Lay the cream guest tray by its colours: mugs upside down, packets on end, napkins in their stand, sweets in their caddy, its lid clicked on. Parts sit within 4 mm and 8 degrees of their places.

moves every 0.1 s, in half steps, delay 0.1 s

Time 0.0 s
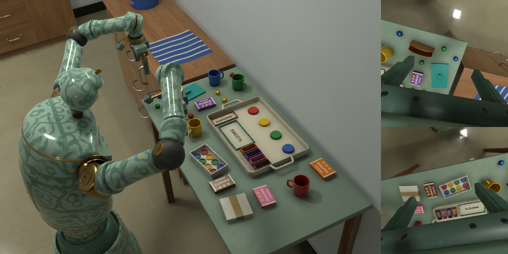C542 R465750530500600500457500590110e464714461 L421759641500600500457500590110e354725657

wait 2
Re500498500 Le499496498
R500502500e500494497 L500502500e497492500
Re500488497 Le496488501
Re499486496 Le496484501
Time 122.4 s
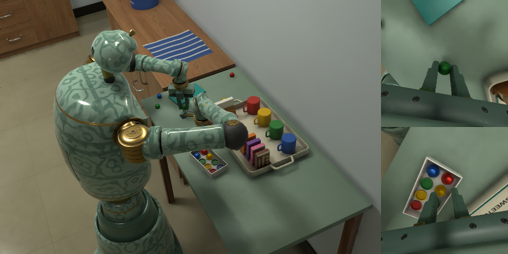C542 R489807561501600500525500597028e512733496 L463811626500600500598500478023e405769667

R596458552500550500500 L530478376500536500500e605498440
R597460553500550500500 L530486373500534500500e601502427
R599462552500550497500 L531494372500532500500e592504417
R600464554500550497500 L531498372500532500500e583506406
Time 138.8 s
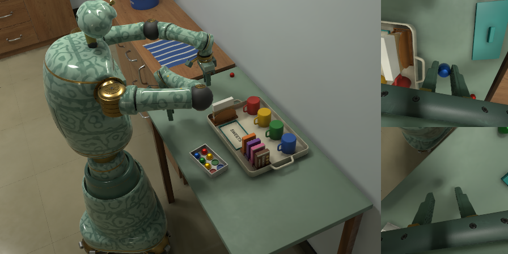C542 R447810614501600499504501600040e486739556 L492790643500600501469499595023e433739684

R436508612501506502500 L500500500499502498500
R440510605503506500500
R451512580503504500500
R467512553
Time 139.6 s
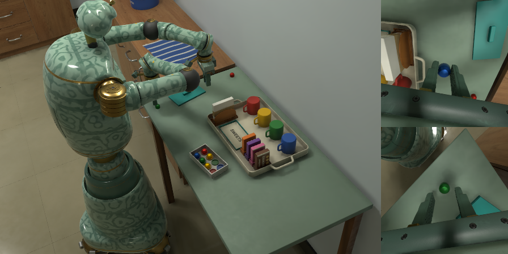C542 R430814645501600500510500599040e474745591 L492790643500600500470500595023e433739685

R500508500500500500497
R502520499500500500496
R502526499
R502526499502500499497e498524494
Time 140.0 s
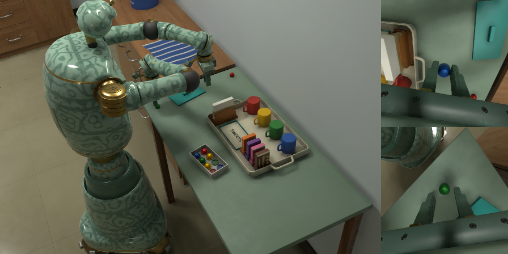C542 R430816645501600500510500600036e474746591 L492790643500600500470500595023e433739685

R500522500
R500520500500500500497
R500514500
R499508498
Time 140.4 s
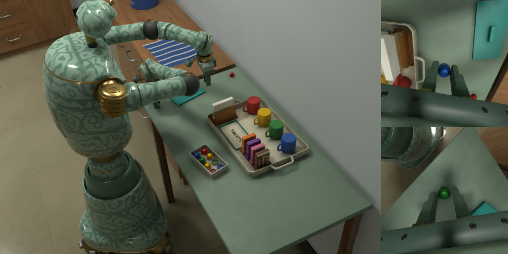C542 R430821645501600500510500600030e473750590 L492790643500600500470500595023e432739685

hold
hold
R500500500500500500497
R500500500500500500496
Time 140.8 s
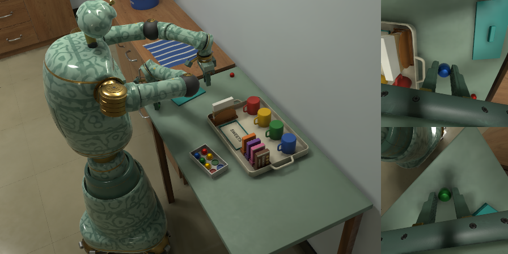C542 R430822645501600500510500600030e473751590 L492790643500600500470500595023e432739685

R500498500500500500497
hold
R498498501500500500497
hold
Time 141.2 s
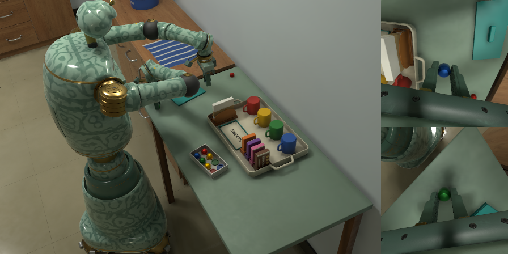C542 R430822645501600500510500600024e473751590 L492790643500600500470500595023e432739685

R499500498
hold
hold
hold
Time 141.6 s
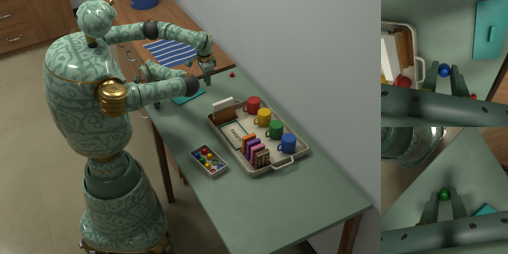C542 R430822645501600500510500600023e473751590 L492790643500600500470500595023e432739685

R500482497
R504464489
R517460461
R530466428
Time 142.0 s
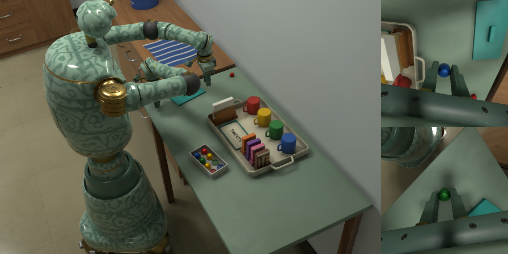C542 R431817643501600500510500600023e474748589 L492790643500600500470500595023e432739685

R543474407
R547480395
R547484393e532482382
R548486391 L497500497
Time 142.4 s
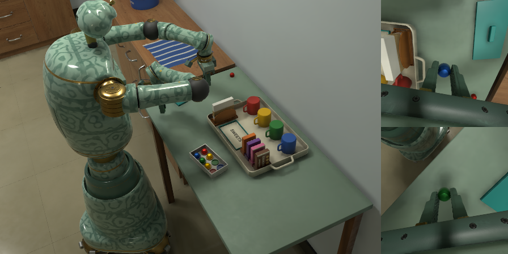C542 R440812623501600501510499600023e483742571 L492790643501600500470500595023e432739685

R549490388 L489510481
R549492388 L476522460
R548496391 L459538435
R548498391499500498500 L446550417e502536475
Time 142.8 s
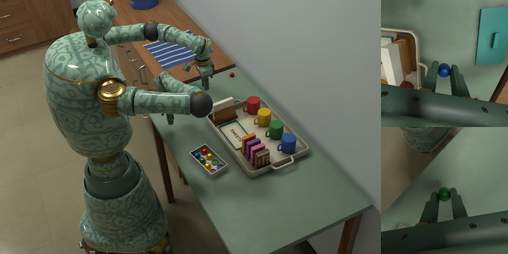C542 R450810600500600501510499599023e486738543 L488793638501600500470500595023e433740684

R547500393 L444558411e502542466
R542502402 L449556417
R532508427 L461548441
R522510452 L475536466
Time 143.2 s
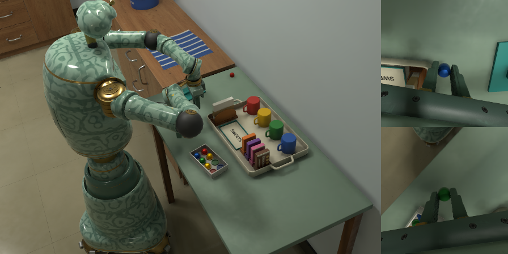C542 R460810579500600501510499599023e477734513 L477806620501600501470499595023e433748677

R510508475 L488522486
L497506497
hold
hold
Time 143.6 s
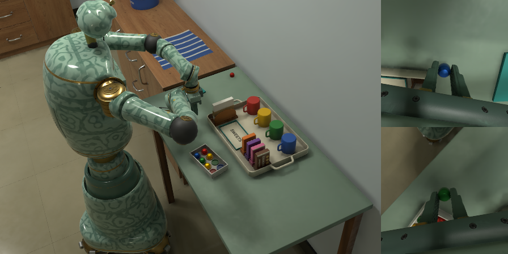C542 R461812574500600501510499599023e472734506 L475810617501600501469500595023e433751675

B501499496
B503495486
B506489471
R502500496 B509483456
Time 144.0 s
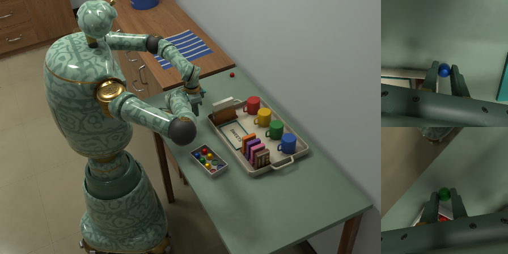C542 R462811571501600500513500599023e471734504 L477809613501600500472500596023e435751673

B511479444
B512476435
B513474431
B513473429
